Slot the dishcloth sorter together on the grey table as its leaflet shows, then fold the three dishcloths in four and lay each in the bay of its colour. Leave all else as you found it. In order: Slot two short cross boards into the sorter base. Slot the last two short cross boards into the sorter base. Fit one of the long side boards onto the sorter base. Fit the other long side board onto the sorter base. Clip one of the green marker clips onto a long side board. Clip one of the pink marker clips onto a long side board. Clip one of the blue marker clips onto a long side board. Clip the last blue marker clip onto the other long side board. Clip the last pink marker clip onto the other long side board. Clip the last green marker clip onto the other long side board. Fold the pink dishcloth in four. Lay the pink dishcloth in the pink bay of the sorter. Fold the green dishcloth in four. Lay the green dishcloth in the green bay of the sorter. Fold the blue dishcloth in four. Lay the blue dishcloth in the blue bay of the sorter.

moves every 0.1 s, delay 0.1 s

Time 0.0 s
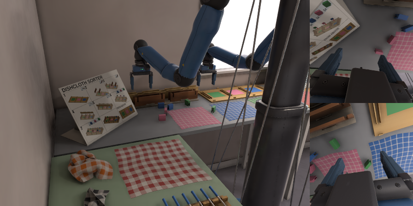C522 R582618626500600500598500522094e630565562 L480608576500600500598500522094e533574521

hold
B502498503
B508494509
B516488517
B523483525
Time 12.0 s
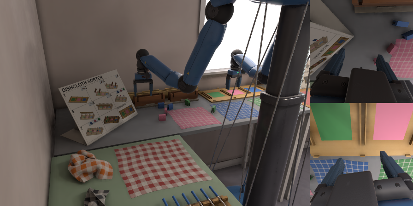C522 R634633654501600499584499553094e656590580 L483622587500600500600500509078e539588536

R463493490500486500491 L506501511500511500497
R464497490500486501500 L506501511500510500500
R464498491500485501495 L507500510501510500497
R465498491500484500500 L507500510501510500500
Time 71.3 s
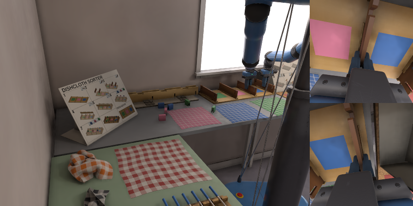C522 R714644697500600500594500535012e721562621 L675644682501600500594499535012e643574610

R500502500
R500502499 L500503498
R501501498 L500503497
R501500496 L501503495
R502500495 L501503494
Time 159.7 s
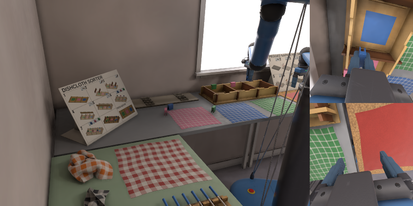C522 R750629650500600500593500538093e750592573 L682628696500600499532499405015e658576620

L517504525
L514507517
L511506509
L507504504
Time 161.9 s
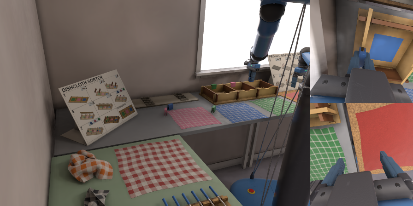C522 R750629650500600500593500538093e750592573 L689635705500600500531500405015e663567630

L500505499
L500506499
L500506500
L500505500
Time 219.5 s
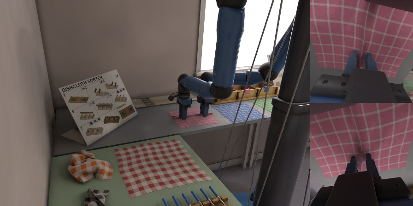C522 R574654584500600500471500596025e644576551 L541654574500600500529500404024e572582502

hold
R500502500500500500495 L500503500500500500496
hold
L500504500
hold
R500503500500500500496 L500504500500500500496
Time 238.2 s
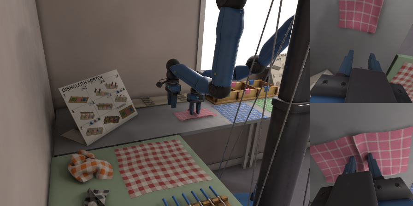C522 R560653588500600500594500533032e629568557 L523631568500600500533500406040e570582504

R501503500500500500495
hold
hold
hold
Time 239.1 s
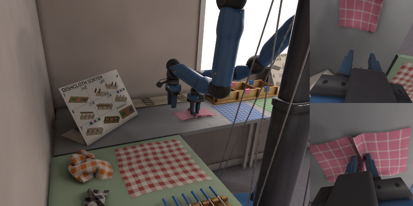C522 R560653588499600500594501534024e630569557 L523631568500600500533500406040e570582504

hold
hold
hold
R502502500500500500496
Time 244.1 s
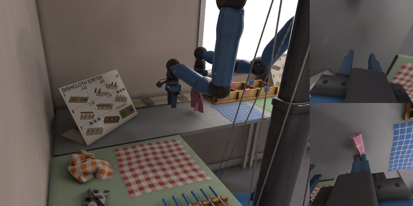C522 R564620595500600499594500534003e634571558 L523632568500600500533500406040e570582504

hold
hold
hold
hold
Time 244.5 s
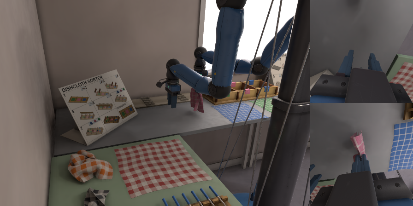C522 R564620595500600499594500534003e634571558 L523632568500600500533500406040e570582504

hold
hold
hold
hold
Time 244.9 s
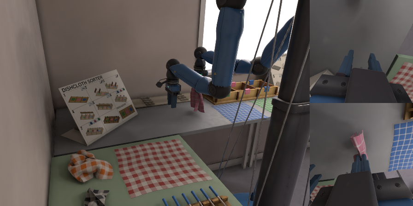C522 R564620595500600499594500534003e634571558 L523632568500600500533500406040e570582504

hold
R501499500
R502497502
R504495506501501500500
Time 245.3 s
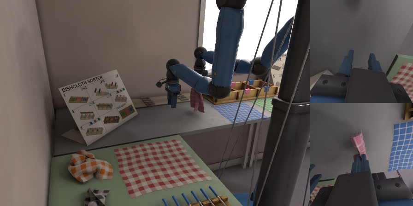C522 R564620595500600500594500534003e635571558 L523632568500600500533500406040e570582504

R508492512
R511489517502500501500
R514486521
R516484524502500500500
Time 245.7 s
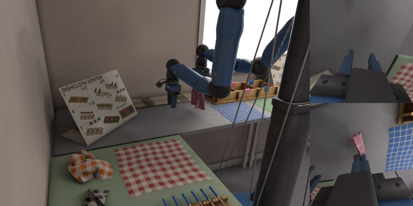C522 R569615602499600502594501533003e637571560 L523632568500600500533500406040e570582504

R516484526502500500500
R517485526502500500500
R518487526
R519490526
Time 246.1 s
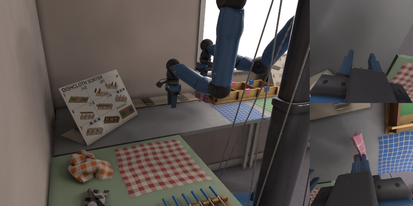C522 R576609612498600504594500533003e639571564 L523632568500600500533500406040e570582504

R519493526
R520496526499501500500
R521497526
R521496527
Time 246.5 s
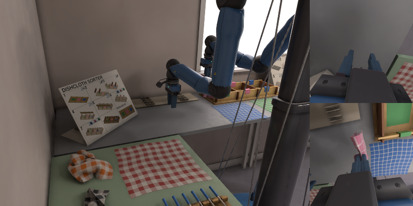C522 R585607624498600503595501532003e641570569 L523632568500600500533500406040e570582504

R520496527499500499500
R520496526
R521497526499501499500
R522497526
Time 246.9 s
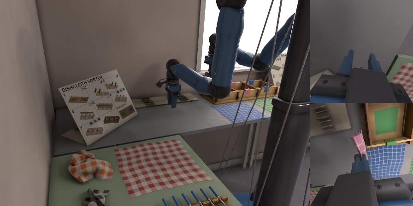C522 R594605635499600502595500532003e643568576 L523632568500600500533500406040e570582504

R523497525499500499500
R523497523
R525498521
R527499520
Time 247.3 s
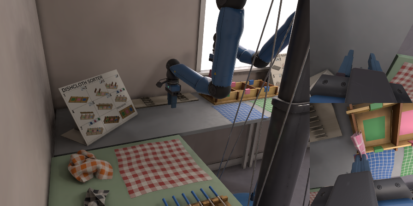C522 R604604646500600500595500532003e646566581 L523632568500600500533500406040e570582504

R528499519
R529499518
R529500517
R529500517
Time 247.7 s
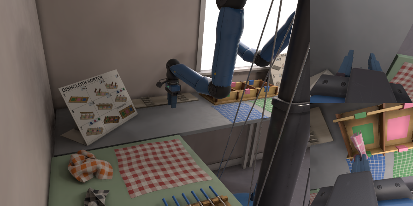C522 R617604654500600500595500532003e651565585 L523632568500600500533500406040e570582504

R529500517
R529500517
R530500516
R530501516
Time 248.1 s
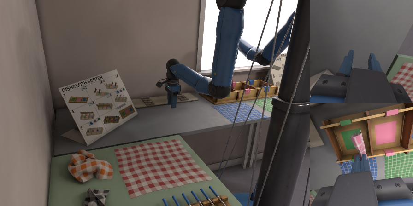C522 R630604662500600500595500532003e656564589 L523632568500600500533500406040e570582504

R530504515
R529506513
R525506510
R520505508
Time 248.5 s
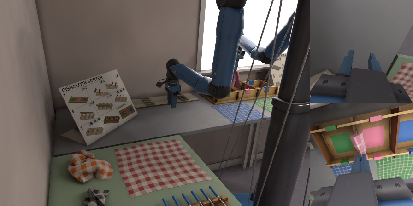C522 R643606668500600500595500532003e661563591 L523632568500600500533500406040e570582504

R513503505
R507502503
R503501501
hold
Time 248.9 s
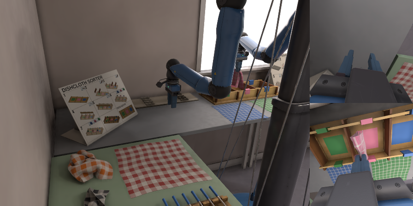C522 R648608670500600500595500532003e663563592 L523632568500600500533500406040e570582504

hold
hold
hold
hold
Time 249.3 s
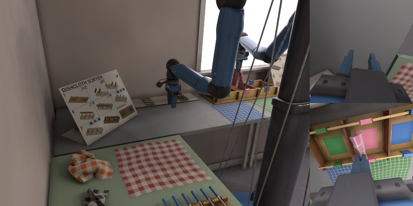C522 R648608670500600500595500532003e663563592 L523632568500600500533500406040e570582504

hold
hold
hold
hold
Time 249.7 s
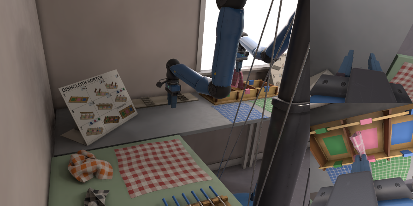C522 R648608670500600500595500532003e663563592 L523632568500600500533500406040e570582504

hold
hold
hold
hold
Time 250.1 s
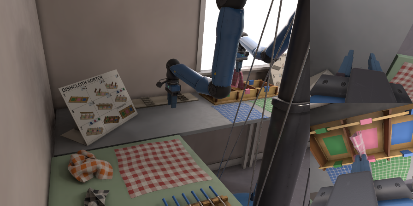C522 R648608670500600500595500532003e663563592 L523632568500600500533500406040e570582504

R500501500
R499504499
R498508499
R497512499
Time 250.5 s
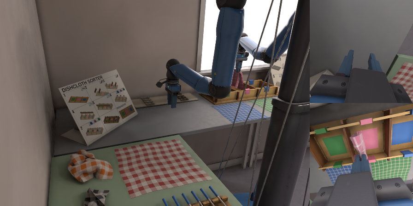C522 R647610670500600500595500532003e663563592 L523632568500600500533500406040e570582504

R495514498
R493514497
R492514496
R491514495500500501500
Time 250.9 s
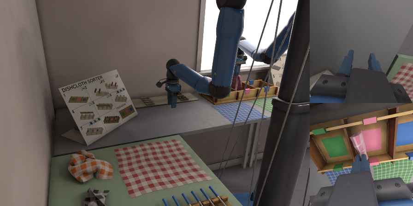C522 R645616668500600500595500532003e662564590 L523632568500600500533500406040e570582504

R490513496
R491513496
R496512497
R501510499499500501500
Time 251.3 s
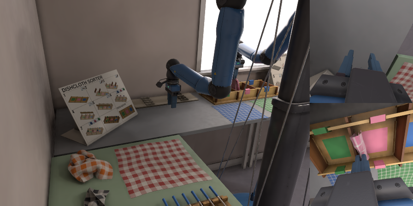C522 R641622667500600500595500532003e661565589 L523632568500600500533500406040e570582504

R508507503500500502500
R513505505500500503500
R515506505500500503500
R516506506
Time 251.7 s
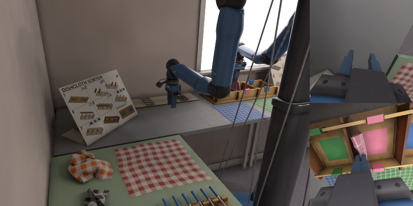C522 R646625669496600500595504532003e663564590 L523632568500600500533500406040e570582504

R516506505500500502500
R515506505500500503500
R514506506501500503500
R514507505501500502500
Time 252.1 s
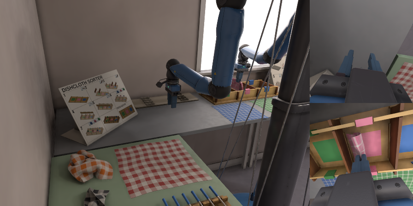C522 R652628671492600500594508532003e667564592 L523632568500600500533500406040e570582504

R514508505500500502500
R514510504500500503500
R513511505500501503500
R512512504500500503500
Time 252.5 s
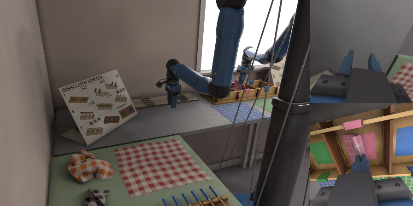C522 R659633673488599500594511531003e670562594 L523632568500600500533500406040e570582504

R511512504500500503500
R510513503
R510513503501500502500
R509514503501500503500
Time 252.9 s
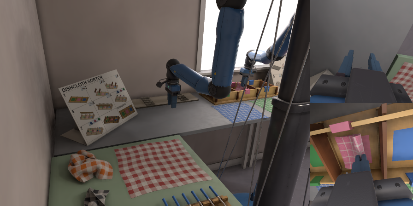C522 R663638675485599500594515532003e673560597 L523632568500600500533500406040e570582504

R507515503500500503500
R507515502500501502500
R506512502
R504510502
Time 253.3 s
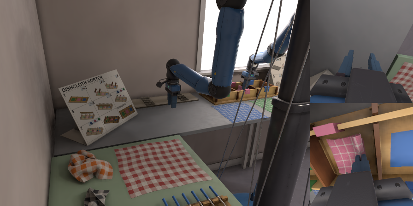C522 R666645676481598501594518531003e675555602 L523632568500600500533500406040e570582504

R502507501
R501503500
R501501500
R501500500
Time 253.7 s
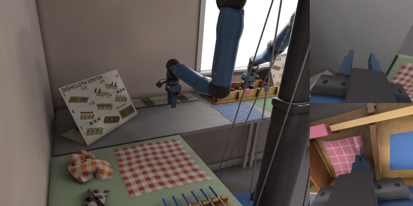C522 R667647676481598501594517531003e676552605 L523632568500600500533500406040e570582504

hold
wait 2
R499499500500500501510
R498498499500500501514
R498498499
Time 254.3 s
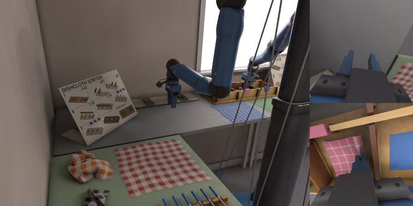C522 R667647676481598501593518531003e676553604 L523632568500600500533500406040e570582504

R498498499
hold
hold
hold
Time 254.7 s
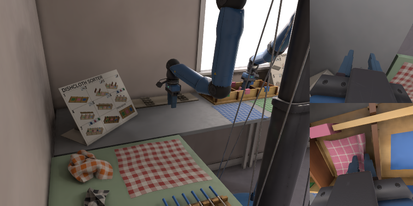C522 R666646676481598501593518531017e675553603 L523632568500600500533500406040e570582504

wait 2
R500497500
R500493500
R500488499
R500482499500500499500
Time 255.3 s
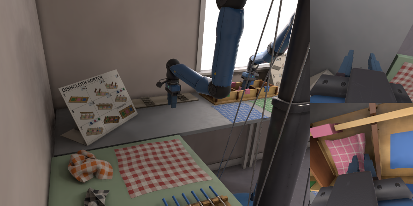C522 R666643676481598501593518531017e675556601 L523632568500600500533500406040e570582504

R500479499
R499477498500500499508
R498478496500499496500
R498480493499499493517
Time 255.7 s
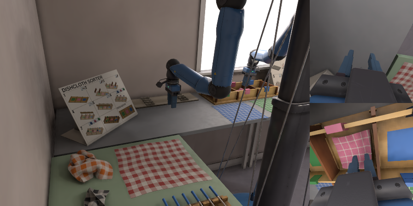C522 R666634675484599501594515531017e674561596 L523631568500600500533500406040e570582504

R498481493499499492500
R498483492500499492512
R498486493500499493500
R499489494499499494500
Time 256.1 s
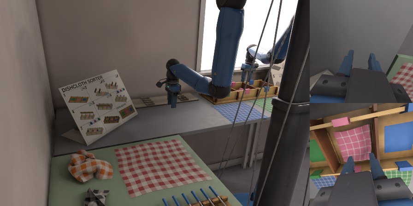C522 R665626671497600500595503533040e671564591 L523632568500600500533500406040e570582504

R499492496499499496500
R500496498500499497500
R500498499
R500499499500500500500
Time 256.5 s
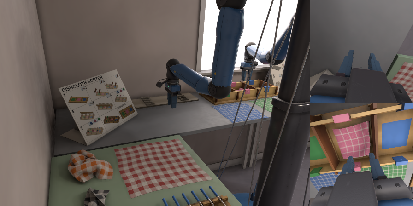C522 R665624670501600500594499534040e670565591 L523632568500600500533500406040e570582504

hold
R500500500
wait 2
R501503499500500500497
R504506497500500500486
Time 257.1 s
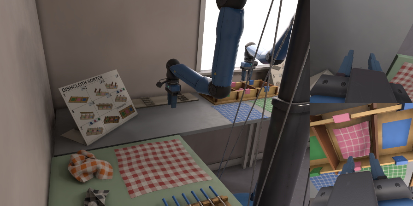C522 R665624670500600500594500533040e670565591 L523632568500600500533500406040e570582504

R507512494
R509518493500500500470
R511523491
R512525491500500500484
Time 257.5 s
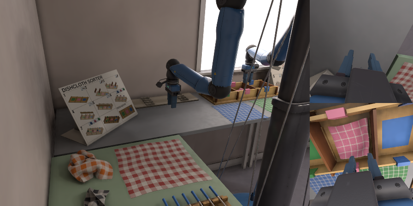C522 R669632667500600500594500533011e672567588 L523631568500600500533500406040e570582504

R508524493
R504519497
R502512498
R501507499
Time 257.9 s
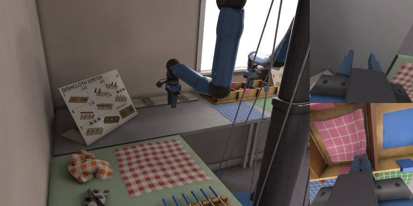C522 R671640665500600499594500534008e673567587 L523631568500600500533500406040e570582504

hold
hold
hold
R500500500
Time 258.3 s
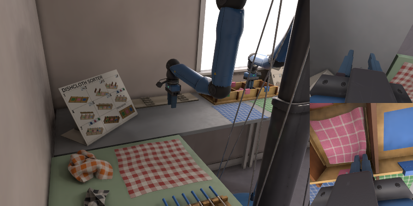C522 R671641665500600500594500534008e673567587 L523631568500600500533500406040e570582504

R500501500
R500503500
R500504500
R500505500
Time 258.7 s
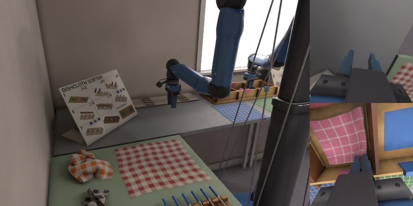C522 R671643665500600500594500534008e673567587 L523632568500600500533500406040e570582504

R500505500
R500505500
R500505500
R500506500
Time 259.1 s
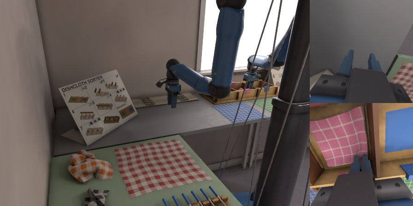C522 R671645665500600500594500533008e672567588 L523632568500600500533500406040e570582504

R500506500
R500506499
R500505500
R500505500
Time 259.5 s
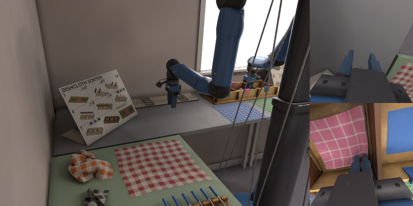C522 R671648665500600500594500533008e672566589 L523632568500600500533500406040e570582504

R500505500
R500505500
R500504499
R500503500
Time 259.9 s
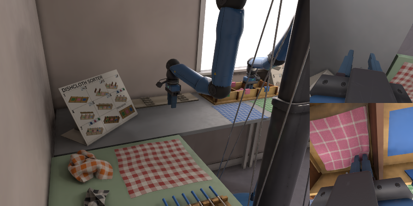C522 R671650665500600500594500534008e672566590 L523632568500600500533500406040e570582504

hold
hold
R501497499
R501493499
